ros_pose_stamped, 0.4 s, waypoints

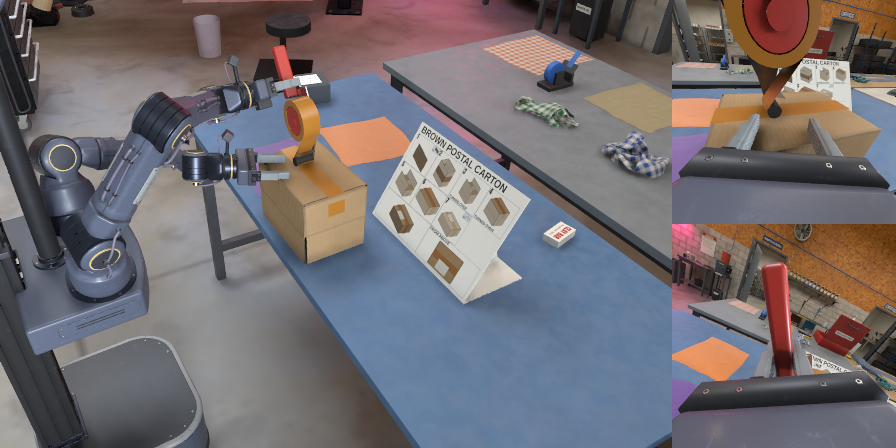R 643 -49 393, 100 0 0, 0 -86 50, 22. L 565 -123 205, 93 -34 -12, -34 -94 0, 70. Base. Camera -30 -1380 1083, 41 68 -61, 86 -51 1
right_pose: {position: {x: 0.6432, y: -0.0489, z: 0.3931}, orientation: {x: 0.682, y: 0.186, z: 0.683, w: 0.183}}
right_gripper: {position: 0.0218}
left_pose: {position: {x: 0.5653, y: -0.1233, z: 0.2047}, orientation: {x: 0.737, y: -0.127, z: 0.654, w: 0.115}}
left_gripper: {position: 0.0699}
base: {forward: 0.0000, left: 0.0000, turn_left: 0.000}

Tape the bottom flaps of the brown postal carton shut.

right_pose: {position: {x: 0.6449, y: -0.0266, z: 0.3881}, orientation: {x: 0.684, y: 0.181, z: 0.684, w: 0.177}}
right_gripper: {position: 0.0000}
left_pose: {position: {x: 0.5652, y: -0.1237, z: 0.1987}, orientation: {x: 0.744, y: -0.128, z: 0.646, w: 0.112}}
base: {forward: -0.0003, left: -0.0003, turn_left: 0.000}
